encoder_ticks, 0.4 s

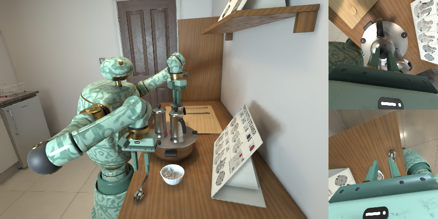R joints 106 82 -71 122 -139 145 -113, 397 -404 998, 0 -8 -100, -100 -10 0, 30. L joints 131 17 -83 94 -108 128 -96, 441 36 1105, -1 0 -100, 75 -67 -1, 20. Torso joints 218. Base. Camera 628 -876 1388, -26 91 -33, 96 26 -6
3258,2980,1243,3431,466,3694,765,30,3540,2247,1100,3120,824,3504,955,20,218,0,0,2048

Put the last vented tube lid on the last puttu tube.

3259,2981,1244,3432,466,3696,764,30,3533,2251,1105,3130,823,3496,965,34,218,0,0,2048
